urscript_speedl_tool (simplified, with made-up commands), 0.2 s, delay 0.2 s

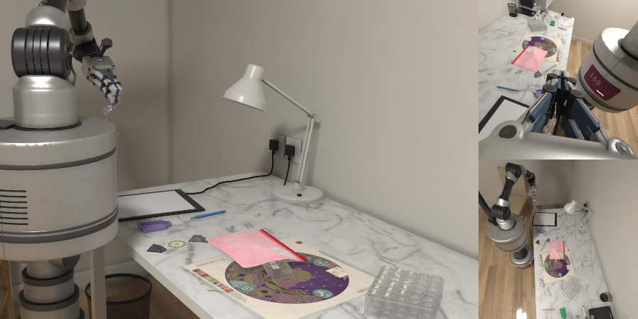R -357 260 1805, 51 47 -72, -81 0 -58, 1. Camera 631, 1 24 97, 100 -2 0

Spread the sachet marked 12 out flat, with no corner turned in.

speedl(in_tool([-0.002, 0.000, 0.001, 0.00, 0.00, 0.00]), a=5)
rq_move(252)
